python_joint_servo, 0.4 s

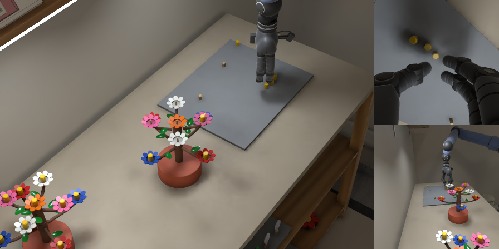R joints 123 52 -130 117 -69 12 43, 666 -356 73, -1 2 -100, -30 95 3, 17, tips 0 -21 177, 15 19 178, -15 19 178. Torso joints 551. Base. Camera 307 1153 1390, 27 -65 -71, -93 -36 -3
arm.servo_j([2.142, 0.910, -2.275, 2.044, -1.196, 0.212, 0.748])
arm.gripper.move(0.017)
arm.move_thumb(0.000, -0.021, 0.177)
arm.move_index(0.015, 0.019, 0.178)
arm.move_middle(-0.015, 0.019, 0.178)
torso.move(0.551)
base.move(0.000, 0.000, 0.000)

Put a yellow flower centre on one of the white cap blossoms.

arm.servo_j([2.139, 0.915, -2.284, 2.048, -1.186, 0.200, 0.745])
arm.move_index(0.015, 0.020, 0.178)
arm.move_middle(-0.015, 0.018, 0.178)
base.move(0.000, 0.000, -0.001)
